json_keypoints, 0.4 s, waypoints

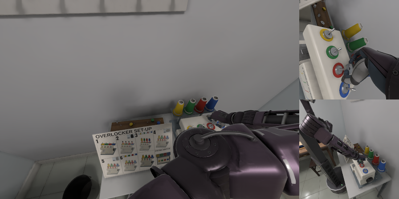R 59 -533 244, -4 -25 -97, 99 -14 -1, 13, tips 15 21 91, 14 56 93, 6 37 56, -8 35 50, -18 34 46. Base. Head -45 46. Camera 104 -60 753, 49 -49 -72, -71 -71 0
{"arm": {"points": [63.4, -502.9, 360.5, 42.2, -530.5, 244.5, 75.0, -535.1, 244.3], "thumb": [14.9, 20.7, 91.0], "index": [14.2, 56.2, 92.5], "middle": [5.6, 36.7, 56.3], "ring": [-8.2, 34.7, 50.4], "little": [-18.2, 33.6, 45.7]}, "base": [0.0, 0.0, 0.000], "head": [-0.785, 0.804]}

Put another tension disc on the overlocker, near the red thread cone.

{"arm": {"points": [63.8, -504.0, 355.4, 49.1, -532.3, 239.2, 68.9, -535.0, 239.1], "thumb": [14.6, 23.6, 89.1], "index": [15.2, 50.2, 90.4], "middle": [5.6, 36.7, 56.4], "ring": [-8.2, 34.8, 50.4], "little": [-18.0, 33.5, 45.7]}, "head": [-0.782, 0.804]}
